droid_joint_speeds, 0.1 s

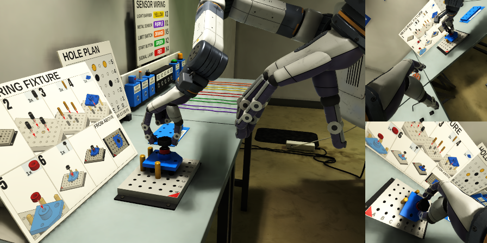R joints 109 12 -118 101 69 -77 116, 561 -25 101, 0 0 -100, 92 -39 0, 41, tips 15 18 124, 24 74 125, 6 74 125, -10 42 61, -22 40 54. L joints 45 102 -26 128 107 -63 4, 397 338 253, 0 0 -100, -87 50 -1, 96, tips 15 12 123, 21 -106 124, 4 -106 125, -13 -107 122, -28 -104 102. Torso joints 680. Base. Camera 574 743 415, -7 -94 -33, -100 8 -1

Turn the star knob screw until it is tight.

[0.11, 0.59, -0.23, 0.30, -0.38, 1.55, -1.82, 0.59, 0.000, 0.010, -0.002, 0.000, 0.000, 0.000, 0.000, 0.000, 0.000, 0.000, 0.000, 0.000, 0.000, 0.000, 0.000, 0.01, 0.02, -0.02, 0.01, 0.01, 0.02, -0.01, 0.00, 0.000, 0.000, 0.000, 0.000, 0.000, 0.000, 0.000, 0.000, 0.000, 0.000, 0.000, 0.000, 0.000, 0.000, 0.000, 0.003, 0.000, 0.000, 0.00]
